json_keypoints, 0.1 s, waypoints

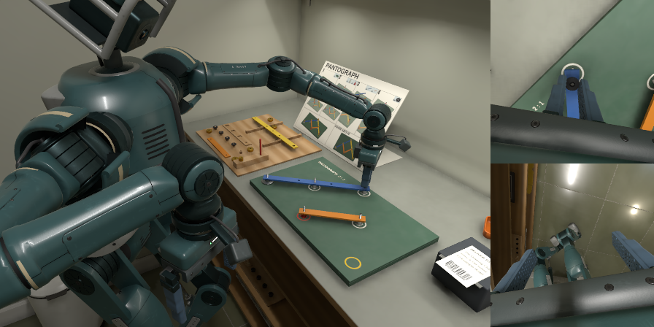R 311 -312 231, -1 0 -100, -38 -92 0, 110. L 604 285 63, 0 0 -100, -27 -96 0, 19. Base. Camera 466 -663 676, -20 83 -52, 97 22 -3
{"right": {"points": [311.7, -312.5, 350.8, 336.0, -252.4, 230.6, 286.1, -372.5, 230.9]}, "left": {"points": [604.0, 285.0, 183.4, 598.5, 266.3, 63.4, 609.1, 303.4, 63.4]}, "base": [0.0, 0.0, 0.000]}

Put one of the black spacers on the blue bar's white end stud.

{"right": {"points": [311.8, -313.0, 350.5, 336.0, -252.9, 230.3, 286.2, -372.9, 230.6]}, "left": {"points": [603.9, 285.0, 177.4, 601.0, 275.2, 57.4, 606.5, 294.5, 57.4]}, "base": [-0.1, -0.1, 0.000]}
